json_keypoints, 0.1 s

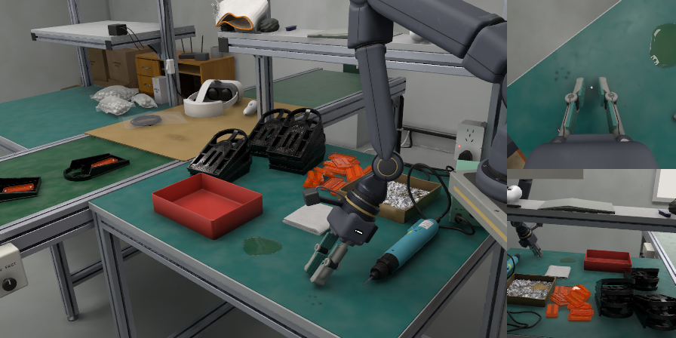R 269 257 769, -10 54 -84, 98 18 0, 22. Camera -454 371 1275, 92 -1 -38, -3 -100 -5
{"arm": {"points": [280.4, 192.4, 869.4, 247.7, 253.5, 769.2, 289.5, 261.3, 769.3]}}

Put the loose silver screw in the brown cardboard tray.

{"arm": {"points": [280.7, 193.3, 865.0, 252.8, 254.4, 764.2, 284.8, 260.4, 764.2]}}
